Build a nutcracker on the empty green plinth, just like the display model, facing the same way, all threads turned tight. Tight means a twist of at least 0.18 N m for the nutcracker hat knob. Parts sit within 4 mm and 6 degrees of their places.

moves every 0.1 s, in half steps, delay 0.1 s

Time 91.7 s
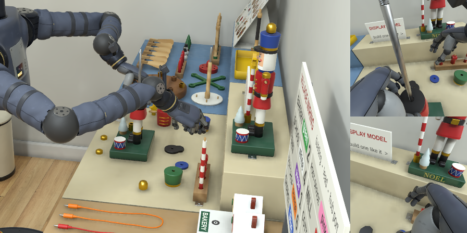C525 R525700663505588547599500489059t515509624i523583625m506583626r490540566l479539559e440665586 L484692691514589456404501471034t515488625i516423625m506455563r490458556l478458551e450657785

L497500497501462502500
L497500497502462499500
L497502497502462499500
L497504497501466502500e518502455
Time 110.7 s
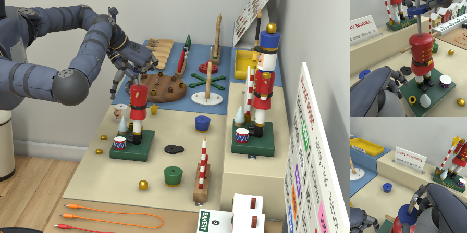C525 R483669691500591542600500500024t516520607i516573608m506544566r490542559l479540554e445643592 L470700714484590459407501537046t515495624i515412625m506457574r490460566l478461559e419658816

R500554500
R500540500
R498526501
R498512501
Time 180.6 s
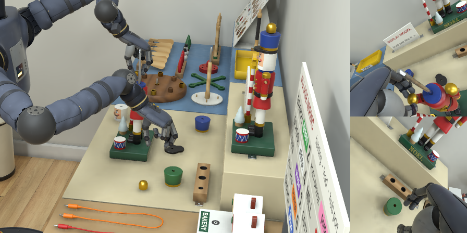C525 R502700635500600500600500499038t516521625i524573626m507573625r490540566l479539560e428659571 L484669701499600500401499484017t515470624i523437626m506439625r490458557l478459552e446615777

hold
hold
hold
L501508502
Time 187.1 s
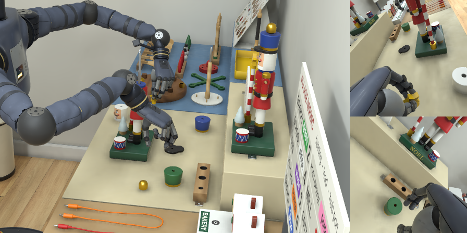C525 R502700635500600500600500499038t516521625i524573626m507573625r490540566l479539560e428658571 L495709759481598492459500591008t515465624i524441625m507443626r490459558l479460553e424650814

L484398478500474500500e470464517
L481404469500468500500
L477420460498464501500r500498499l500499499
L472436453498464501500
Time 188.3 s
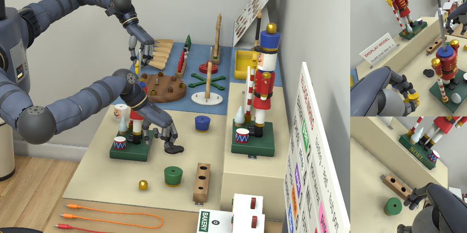C525 R502700635500600500600500499038t516521625i524573626m507573625r490540566l479539560e428658571 L480672726493598481407501536008t515465624i524441625m507443626r490457555l478458550e422632813

L489482422498464501500e560452442
L491492437500470500500e554464443
L494498466500482500500e530478463
L498498490
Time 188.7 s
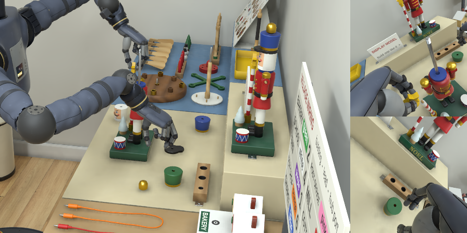C525 R502700635500600500600500499038t516521625i524573626m507573625r490540566l479539560e428658571 L477669711498598480401501513008t515465624i524441625m507443626r490457555l478458550e432623802

hold
hold
L502504499499506498500
L502510495501512497500
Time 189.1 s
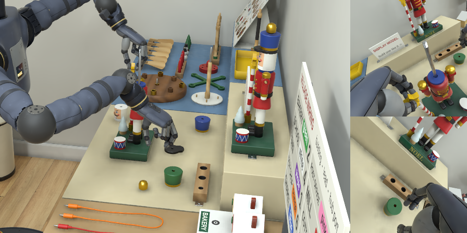C525 R502700635500600500600500499038t516521625i524573626m507573625r490540566l479539560e428658571 L477668710498598479401501512008t515465624i524441625m507443626r490457555l478458550e432624802

L501516497501510497500
L500520500
L498522501
L500520500
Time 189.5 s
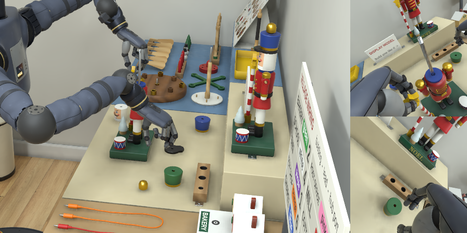C525 R502700635500600500600500499038t516521625i524573626m507573625r490540566l479539560e428658571 L478672710499598480402502517008t515465624i524441625m507443626r490457555l478458550e433626803

L500512500
hold
hold
L498502501500498500500t500494498i500503499m500504498
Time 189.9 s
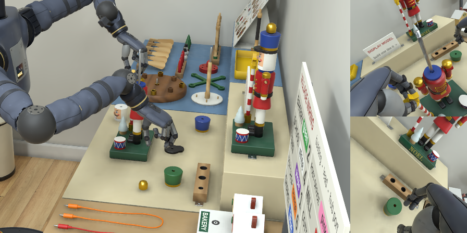C525 R502700635500600500600500499038t516521625i524573626m507573625r490540566l479539560e428658571 L478674710499598480402502517008t515465624i524441625m507443626r490457555l478458550e433627803

L500502500t501500500i500501500m500501500
Lt500501500i500498500m500498500
L500500500t500502500i500497500m500497500
L500492504t500503500i500496500m500496500
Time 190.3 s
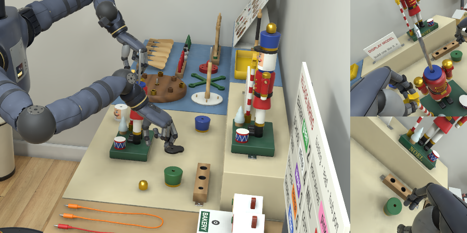C525 R502700635500600500600500499038t516521625i524573626m507573625r490540566l479539560e428658571 L478674710499598480401502516011t515467624i524440625m507441626r490457555l478458550e433627803

L500482515500502500500t500507500i500493500m500491500r500501502l500501501
L500480537498502501500i500495500m500493500r500504504l501502505
L496486558496504502500t500504500r500501505l500501504
L491506577494504502500r500501503l501502504
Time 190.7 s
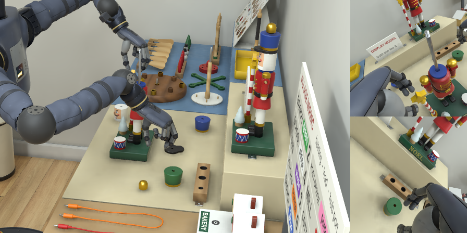C525 R502700635500600500600500499038t516521625i524573626m507573625r490540566l479539560e428658571 L477671717498598478402502518025t515473624i524434625m507433626r490460559l478460554e426629809

L487530588493504503500r500499505l501501504e415546566
L479544585489506505500l501501504e405550562
L471548580489508505500
L464556569489508505500r500500502
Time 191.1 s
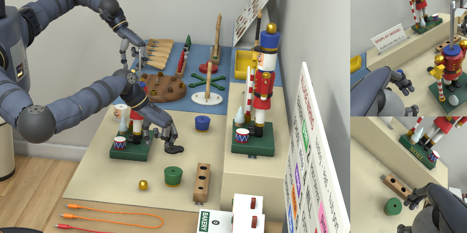C525 R502700635500600500600500499038t516521625i524573626m507573625r490540566l479539560e428658571 L473679736494596471403501523025t515474624i524433625m507433626r490459564l479461559e406640822

L464566559489508505500l500500501
L470580543491506504500r500501501
L479590528493504503500r500501501
L487592516
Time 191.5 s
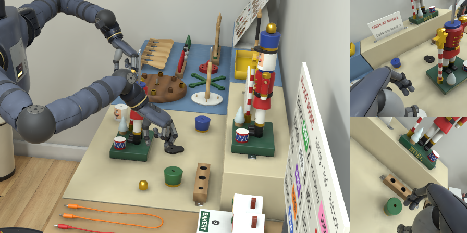C525 R502700635500600500600500499038t516521625i524573626m507573625r490540566l479539560e428658571 L466696745490593465404500527025t515474624i524433625m507433626r490460566l479461560e391648826

L493586509498502501500
L497570503
L499550503
L498526501
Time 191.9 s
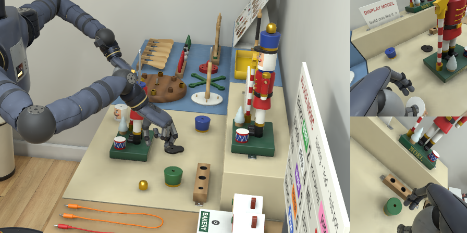C525 R502700635500600500600500499038t516521625i524573626m507573625r490540566l479539560e428658571 L465712747489593464404500528025t515474624i524433625m507433626r490460566l479461560e391649826

hold
hold
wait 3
Lt500504501i500494502m499504497
L500500500t499515502i497481503m498516485
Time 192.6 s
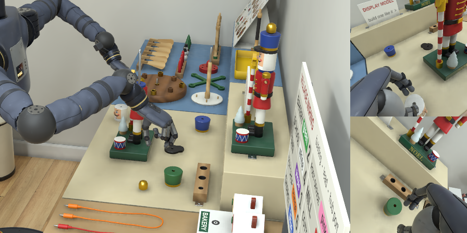C525 R502700635500600500600500499038t516521625i524573626m507573625r490540566l479539560e428658571 L465713747489593464404500528025t515474625i524433625m507433626r490460566l479461560e391650826

Lt499529501i494470501m499524467
Lt500532498i495472498m500516462
Lt501524496i494480495m501506467
hold
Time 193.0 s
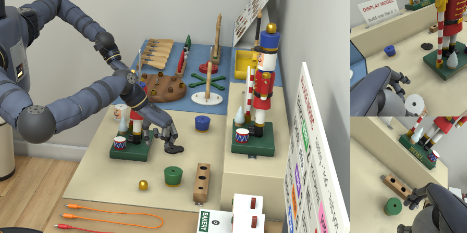C525 R502700635500600500600500499038t516521625i524573626m507573625r490540566l479539560e428658571 L465713747489593464404500528061t515504625i519401626m505456588r490460566l479461560e391650826

Lm501501492
Lm500500497
Lm500500498
Lt500490502i500511502
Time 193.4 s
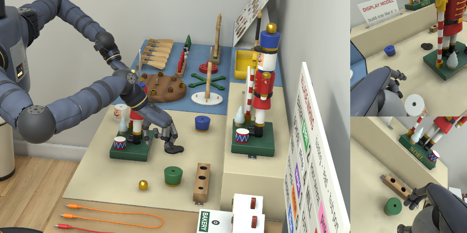C525 R502700635500600500600500499038t516521625i524573626m507573625r490540566l479539560e428658571 L465713747489593464404500528072t515512623i515394623m506456575r490460566l479461560e391650826

L500500500498498501500t500483502i500518502
Lt500484501i500516501
L500500500500498500500t500489500i500505500
Lt500497500i500504500
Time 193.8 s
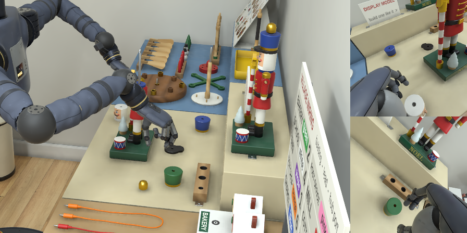C525 R502700635500600500600500499038t516521625i524573626m507573625r490540566l479539560e428658571 L465713747490592463404500527046t515495625i515412625m506456574r490460566l479461560e391650826

Lt500497500i500504500
Lt500494500i500509500m500500498r500500498l500499499
Lt500499500i500501500m500501500r499500500l500499500
L500504500m500500501r500500501
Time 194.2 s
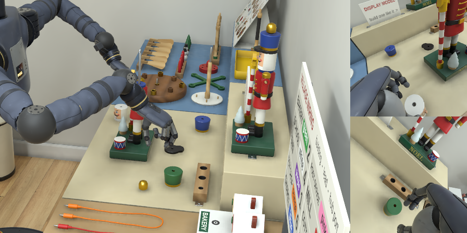C525 R502700635500600500600500499038t516521625i524573626m507573625r490540566l479539560e428658571 L465713747490593463404500527038t515490625i515418625m506456573r490460565l478461559e391650826

L502524499500502500500r500500501l500500501
L504544498500504500500t500497500i500505500
L504548498t500497500i500505500
L500540500t500497500i500505500
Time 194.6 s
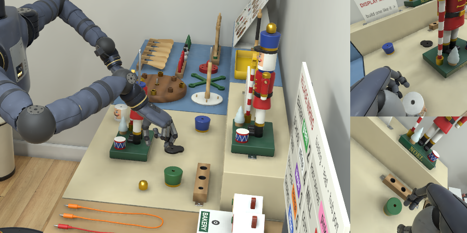C525 R502700635500600500600500499038t516521625i524573626m507573625r490540566l479539560e428658571 L466721746489592464404500529037t515490625i515419625m506456575r490460566l478461560e395651826

L500522500t500497500i500505500
L498506501i500505500
Lt500497500i500505500
Lt500496500i500505500
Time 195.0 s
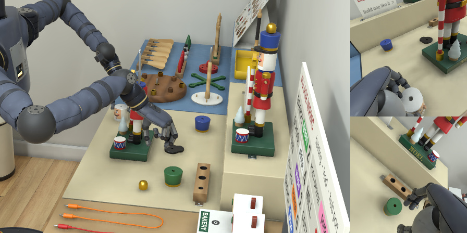C525 R502700635500600500600500499038t516521625i524573626m507573625r490540566l479539560e428658571 L466724746489593464404500528032t515487625i515424626m506456575r490460566l478461560e395651825

Lt500501500i499500500
Lt500496499i500504499m500500499l501500499
L500500500t500492499i501508499m500500497r500500497l501500498
Lt500488499i501512498l501500497
Lm500500497r500500497
Lt501487499i501512498m500500497r500500497l501500497
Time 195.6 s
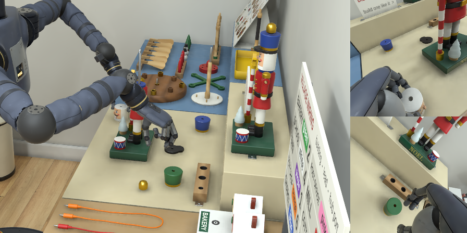C525 R502700635500600500600500499038t516521625i524573626m507573625r490540566l479539560e428658571 L466724747489593464404500528030t515486624i515426625m506456572r490460563l479461557e395651825

L500494500m500500497r500500497
L500474500m500500497r500500497l500500498
L500452500500502500500m500500497r500500497l500500498
L502428499
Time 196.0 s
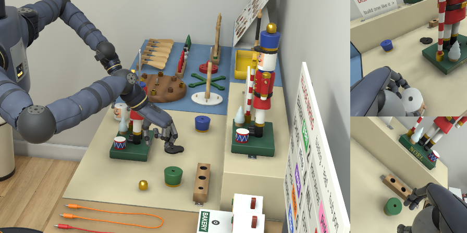C525 R502700635500600500600500499038t516521625i524573626m507573625r490540566l479539560e428658571 L466720747489593464404500528030t515486625i515426625m506456568r490460560l479460555e393650826

L501410497500504500500m500500497r500499498l500499498
L502398495500506500500
L504394494500508500500i501513498m500500497r500499498l500499498
L507394491500508500500
